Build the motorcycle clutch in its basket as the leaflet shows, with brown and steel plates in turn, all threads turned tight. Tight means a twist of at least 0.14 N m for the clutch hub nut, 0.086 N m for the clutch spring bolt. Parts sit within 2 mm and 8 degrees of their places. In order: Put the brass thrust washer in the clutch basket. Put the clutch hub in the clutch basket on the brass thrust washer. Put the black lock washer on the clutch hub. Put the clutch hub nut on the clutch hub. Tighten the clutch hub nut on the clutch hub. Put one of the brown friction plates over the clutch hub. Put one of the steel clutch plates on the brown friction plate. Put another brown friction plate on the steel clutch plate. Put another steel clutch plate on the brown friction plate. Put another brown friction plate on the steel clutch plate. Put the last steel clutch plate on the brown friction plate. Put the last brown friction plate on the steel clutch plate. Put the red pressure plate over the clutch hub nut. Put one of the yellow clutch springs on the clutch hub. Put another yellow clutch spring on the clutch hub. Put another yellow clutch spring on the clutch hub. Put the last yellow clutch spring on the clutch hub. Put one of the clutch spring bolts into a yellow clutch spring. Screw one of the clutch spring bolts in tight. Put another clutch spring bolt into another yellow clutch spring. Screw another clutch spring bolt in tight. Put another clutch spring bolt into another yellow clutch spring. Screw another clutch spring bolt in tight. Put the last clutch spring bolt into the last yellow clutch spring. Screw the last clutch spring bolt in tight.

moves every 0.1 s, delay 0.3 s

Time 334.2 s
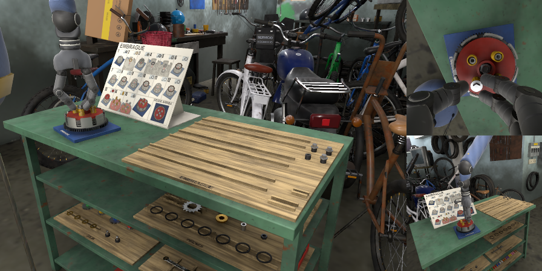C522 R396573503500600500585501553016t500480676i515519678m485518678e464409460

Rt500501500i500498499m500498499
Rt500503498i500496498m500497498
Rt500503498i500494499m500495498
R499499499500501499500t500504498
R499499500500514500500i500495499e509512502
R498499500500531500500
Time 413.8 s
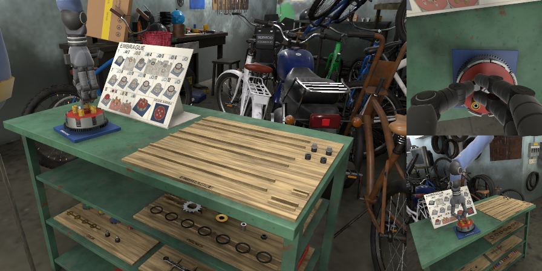C522 R396572520500600500560500420000t500489676i515509677m485509677e468425462

R501502498500555501500
R501502498500554500500e511527500
R501502498500554500500
R500502498500553500500
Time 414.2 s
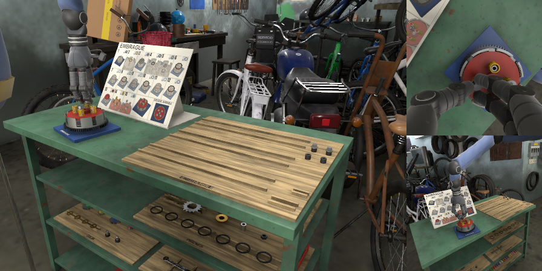C522 R397572520500600500485500401000t500488676i515509677m485509677e475435462

R500502497500552500500
R500502497500552500500e506523498
R500502497500553500500
R500502497500553500500e503521499
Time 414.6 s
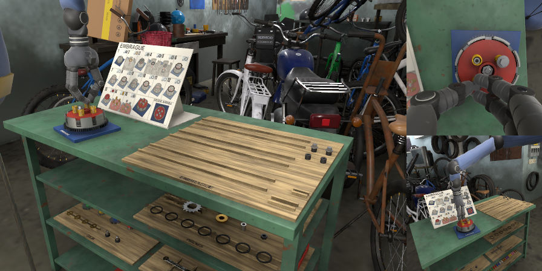C522 R398572520500600500420500440000t500488676i515509677m485508677e480445462

R499502497500552500500
R499502497500552500500
R499502497500552500500e500521499
R498502497500552500500
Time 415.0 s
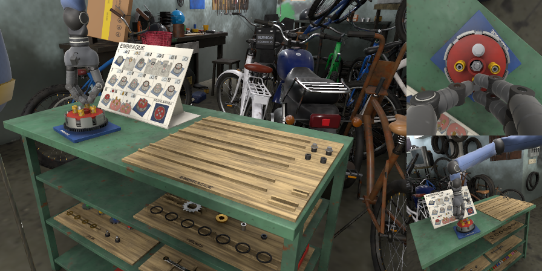C522 R398572519500600500401500511000t500488676i515509677m485509677e483454461

R498502497500552500500
R498502497499553500500e497519499
R498502498499553500500
R497503498500553500500
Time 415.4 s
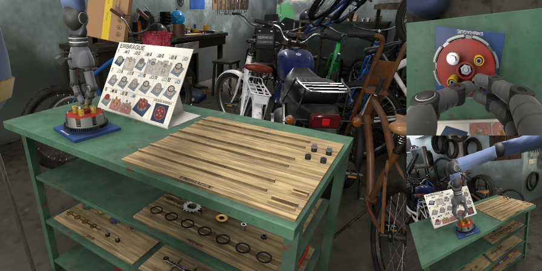C522 R397572518500600500434499575000t500488676i515509677m485509677e485461460

R498503498500547500500
R498502498500529500500
R499503499
hold
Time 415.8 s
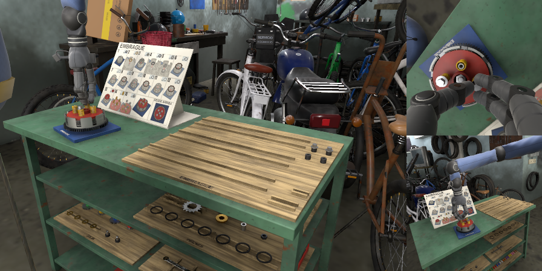C522 R397572518500600500504500600000t500489676i515509677m485509677e485468459

R499502498499501500500
hold
hold
Rt500504498i500497499m500497499e498498501
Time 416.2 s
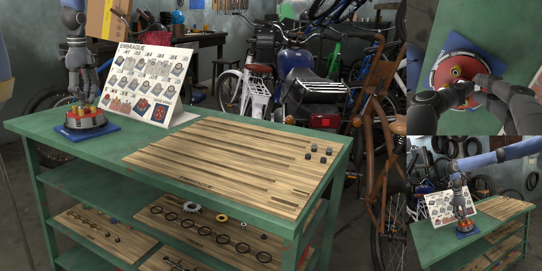C522 R397572518500600501529499596000t500489675i515509677m485509677e485470459

Rt500501500i500499500m500499500
R500502499t500499500i500501500m500501500e497495502
Rt500498500i500502500m500502500e499495501
Rt500496500i500504500m500504500
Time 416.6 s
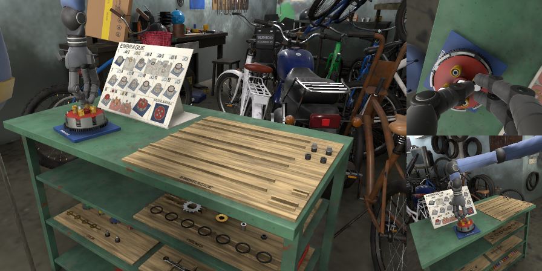C522 R397572518500600500530500595000t500489675i515509677m485510677e485470459

Rt500495500i500506501m500506501
Rt500494501i500510502m500509502
Rt500495500i500511502m500511502
R500501500t500497501i500512503m500510503
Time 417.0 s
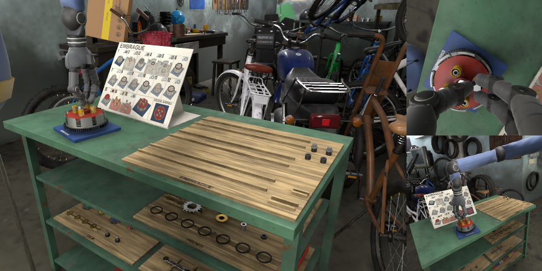C522 R396572518500600500530500596001t500487676i515510676m485511676e485467459

Rt500498500i500505501m500505501
Ri500499500m500499500
R499495499t500499500e497494502
R499493499500496499500e498493501
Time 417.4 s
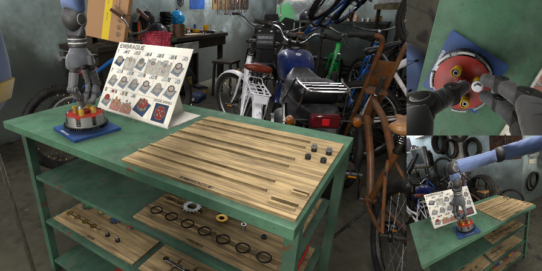C522 R397573518500600500530500596017t500480676i515520678m485521678e484468459

R500493499500480499500e498495501
R500496499500464500500e500493501
R501497500500454500500
R501498500500450500500
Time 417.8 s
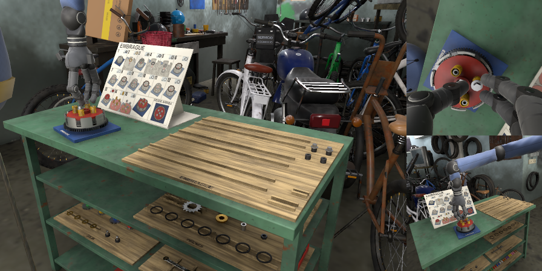C522 R397572518500600500528500596018t500479676i515520678m485520678e484465460

R501498500500449500500
R500499500500449499500
R500499500500449499500e494484503
R500498500500449500500
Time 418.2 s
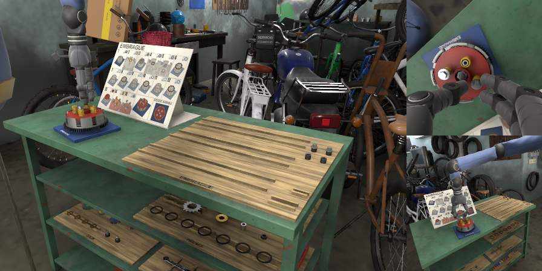C522 R397571518500600500468500595018t500479676i515520678m485520678e485461460

R500498501500449500500
R499498502500449500500e493482502
R499499501500449499500
R498498501500449500500
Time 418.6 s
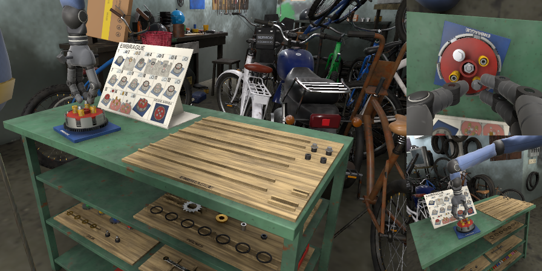C522 R398571518500600500412500548018t500479676i515520678m485520678e484454461

R498500500500449500500e492482502
R499498502500449500500
R498498501500447499500
R497498500500447500500
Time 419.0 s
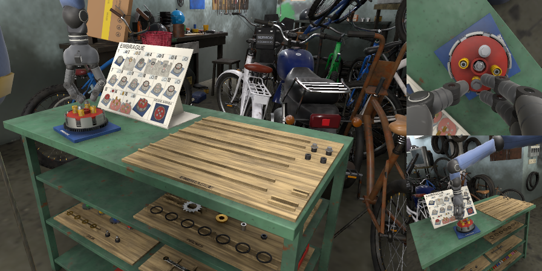C522 R398571519500600500403500475018t500479676i515520678m485520678e481446462

R497498500501447500500e487480501
R498498500501447500500
R497499499500446500500
R497498499500446500500e483477500
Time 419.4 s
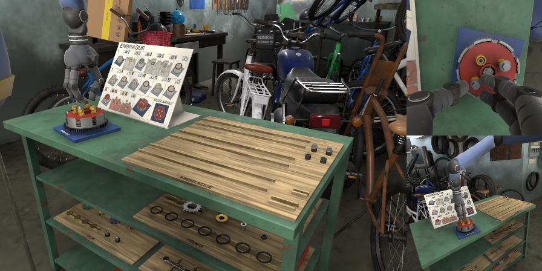C522 R397571520500600499447500415018t500479676i515520678m485520678e477437462

R497498499500445499500
R497498499500445499500
R497499498500445500500
R498498498500444500500e479479498
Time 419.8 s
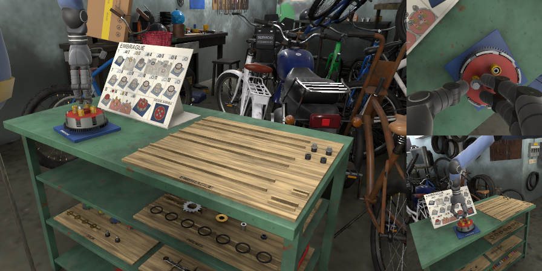C522 R397571520500600500522500402018t500479676i515520678m485520678e471427462

R499498497500444500500
R498498497500444500500
R499499497500443500500e475479496
R499499498501442500500
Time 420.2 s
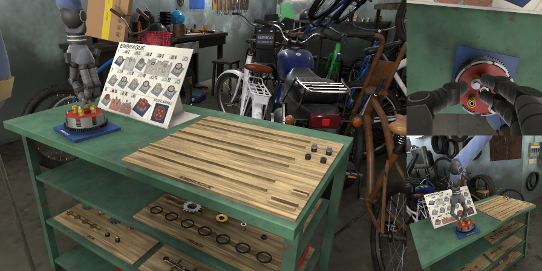C522 R396571519500600500585500448018t500479676i515520678m485520678e462417462

R500500498500445500500
R500501498500448500500
R500503498500450500500e484496498
R501503498500451500500e495504501
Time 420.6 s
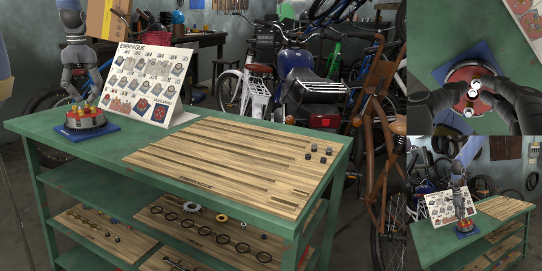C522 R396571518500600500596500528018t500479676i515519678m485520678e452407460

R501503498500454500500e502507502
R501501499500469500500
Re501505502
hold
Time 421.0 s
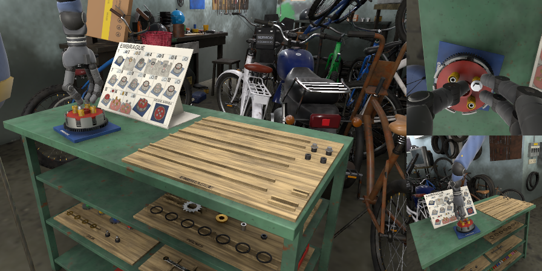C522 R396572518500600500552500586018t500479676i515519678m485520678e445403458

hold
Rt500503500i500497500m500496500
Rt500504500i500495500m500495500
Rt500504500m500495500
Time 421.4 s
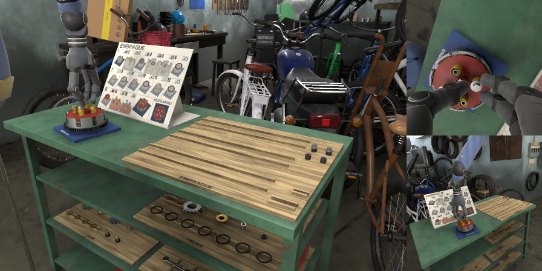C522 R397573518500600500527500596018t500479676i515519678m485520678e445403459

Rt500504500i500495500m500495500
Rt500504500i500495500m500494500
Rt500504500i500495500m500500499
Rt500501500i500499500m500498499
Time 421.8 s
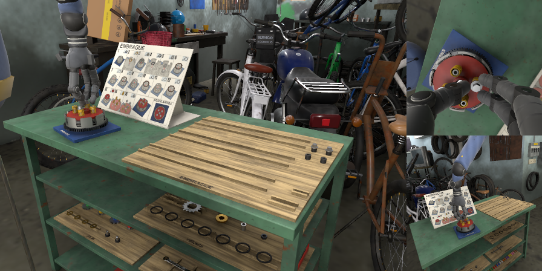C522 R397573518500600500527501596011t500483676i515516678m485516678e445404459

Rt500503498i500498498m500496498
R499499499500502500500t500504498i500497498m500495498
R498500499500516500500i500496498m500494498e525521506
R498500499500533500500e543535509
R499501499500546500500t500503499
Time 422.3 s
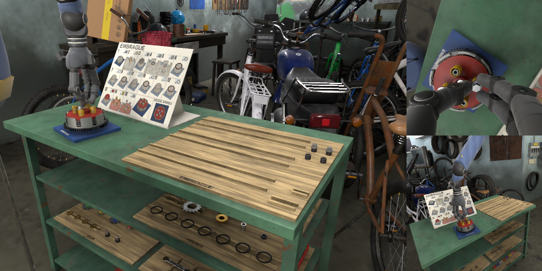C522 R397573518500600500527500596006t500485676i515513678m485514678e445403459

R499501500500553500500
R498501500500556500500t500503499i500499500
R498501500500557500500t500504499i500498500m500497500
R498501500500557500500t500505498m500496499
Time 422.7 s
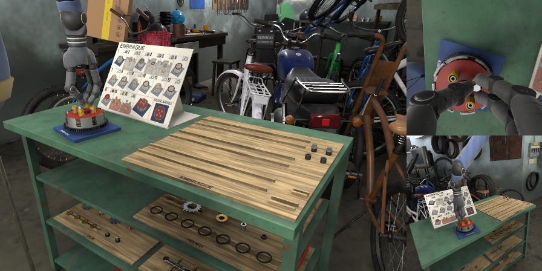C522 R396573518500600500563500578000t500488675i515510676m485511677e458412461

R499501500500557501500i500497499
R500502500500557501500t500505498m500495499
R500502500500557500500
R500502500499556500500m500497499
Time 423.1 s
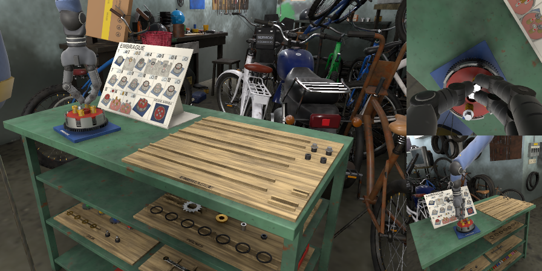C522 R396572519500600500600500508000t500488676i515510677m485510677e467423462

R500502500500555500500i500497499m500497499
R501502500500553500500e509521500
R501502499500549500500e505515500
R501502499500545500500
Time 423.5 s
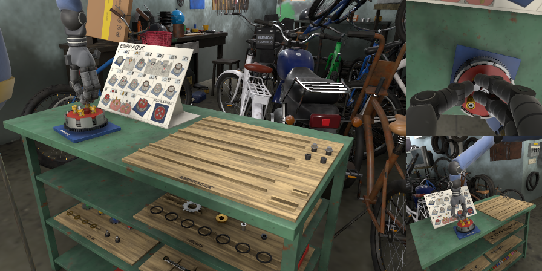C522 R396572519500600500575500434000t500488676i515509677m485509677e474435463

R501502499500547500500
R501502499500551500500
R501502498500553500500e507524498
R501502497500552500500
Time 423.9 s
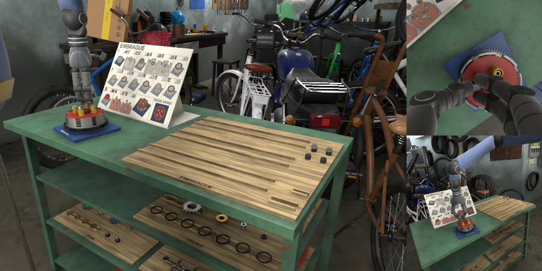C522 R397572520500600500513500401000t500488676i515509676m485509677e478441462

R501502497500552500500
R501502497500552500500e506521497
R501502497500552500500
R500502497500551500500
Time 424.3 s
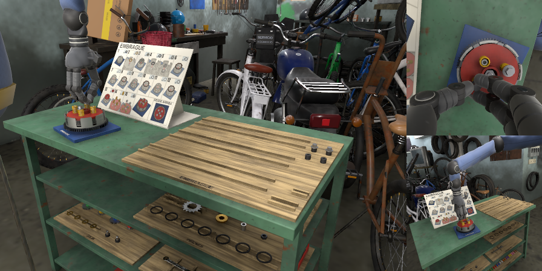C522 R397572519500600500443500418000t500487676i515509676m485508676e481450462

R499502496500552500500
R499502496500552500500e501518498
R499502496499552500500
R499502496499551500500
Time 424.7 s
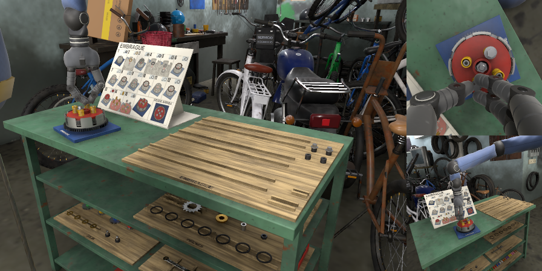C522 R398572519499600500402499478000t500488676i515509676m485509677e484458460

R498502496499551500500
R498502496499551499500
R497503497499551500500e496514499
R497503497500550500500e496508500
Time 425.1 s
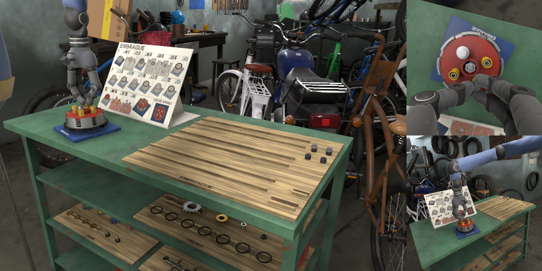C522 R398572518499600500414499550000t500488676i515509677m485509677e486465459

R497502497500550500500e497505500
R497502498499550500500e496504500
R498503498499545500500e497503500
R498503498499528500500
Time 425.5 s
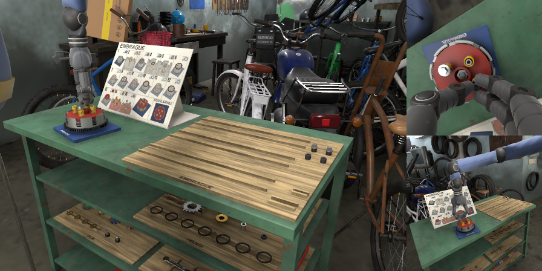C522 R397572518500600501469499595000t500488675i515510677m485509677e485470459

hold
hold
hold
Rm500496499
